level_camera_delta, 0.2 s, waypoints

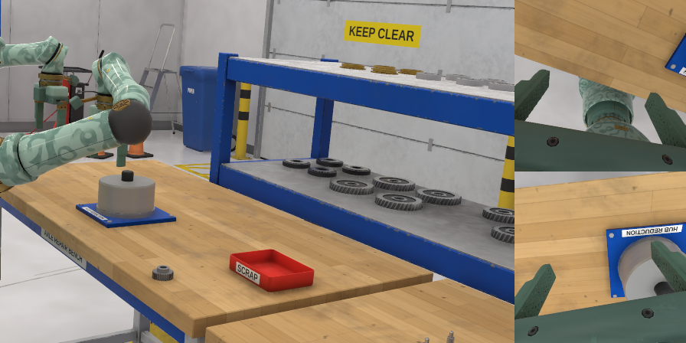R -337 351 1788, 0 100 0, -69 0 72, 110. L -558 339 2086, 0 100 0, 70 0 -72, 110. Base. Camera 537, 2 19 98, 100 -9 0

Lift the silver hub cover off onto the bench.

R500500500 L500500500 B516492528
